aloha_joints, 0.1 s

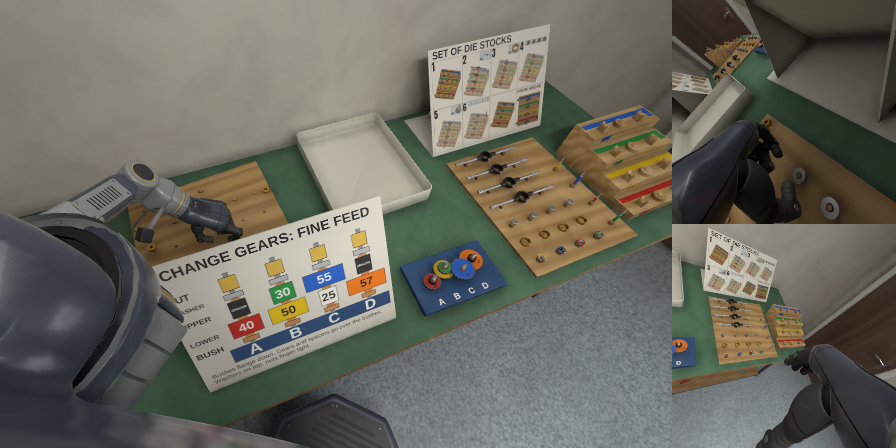R joints 78 80 -45 102 77 -100 13, 432 -401 451, 0 0 -100, 100 0 0, 96, tips 15 -12 123, 21 106 124, 4 106 125, -13 107 122, -28 104 102. L joints 88 64 -106 60 115 -66 -101, 371 454 50, 0 0 -100, -46 89 0, 19, tips 17 -23 107, 17 -71 108, 6 -43 75, -10 -40 66, -22 -39 59. Torso joints 739. Base. Head 24 56. Camera 98 29 739, 52 23 -83, 40 -92 0
[1.541, 1.121, -1.858, 1.050, 2.004, -1.145, -1.767, 0.20, 0.017, -0.023, 0.107, 0.017, -0.071, 0.108, 0.006, -0.043, 0.075, -0.010, -0.040, 0.066, -0.022, -0.039, 0.059, 1.369, 1.394, -0.783, 1.777, 1.337, -1.749, 0.224, 1.00, 0.015, -0.012, 0.123, 0.021, 0.106, 0.124, 0.004, 0.106, 0.125, -0.013, 0.107, 0.122, -0.028, 0.104, 0.102, 0.739, 0.000, 0.000, 0.000, 0.411, 0.970]

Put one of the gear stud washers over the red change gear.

[1.525, 1.089, -1.854, 1.001, 1.995, -1.145, -1.805, 0.20, 0.017, -0.023, 0.107, 0.017, -0.071, 0.108, 0.006, -0.043, 0.075, -0.010, -0.040, 0.066, -0.021, -0.039, 0.060, 1.368, 1.394, -0.783, 1.777, 1.337, -1.749, 0.224, 1.00, 0.015, -0.012, 0.123, 0.021, 0.106, 0.124, 0.004, 0.106, 0.125, -0.013, 0.107, 0.122, -0.028, 0.104, 0.102, 0.739, 0.000, 0.000, 0.000, 0.411, 0.970]
